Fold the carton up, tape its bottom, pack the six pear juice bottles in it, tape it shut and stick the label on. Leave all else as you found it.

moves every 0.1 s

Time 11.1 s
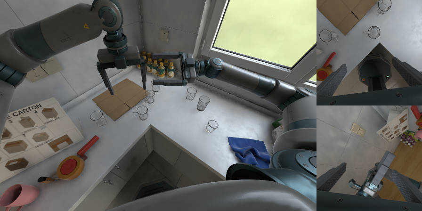C551 R493566359400494500498527404128e633578314 L468584339500600500597500523128e391540311 E486550

R470480585458528520500e467520525
R467487581456526518500e460519529
R464498575455524515500e456517531
R462512567454522512500e451515532
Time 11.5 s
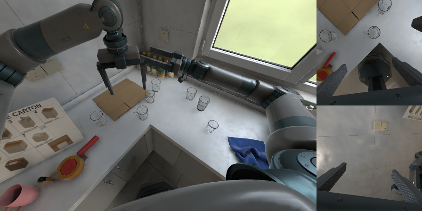C551 R484562384407483532472479406128e623584322 L468584339500600500597500523128e391539311 E486550

R461527558453519507500e452513530
R459540547453517503500e450511529
R460551535452515499500e451507527
R462558522451513497500e453504525
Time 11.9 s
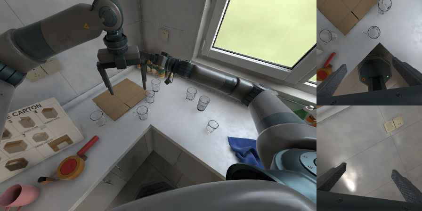C551 R472574400415501552459437434128e609587330 L468584339500600500597500523128e391539311 E486550

R468562511450513495500e457498523
R476562502449513494500e461492522
R485559495449514494500e467487520
R495556490451515493500
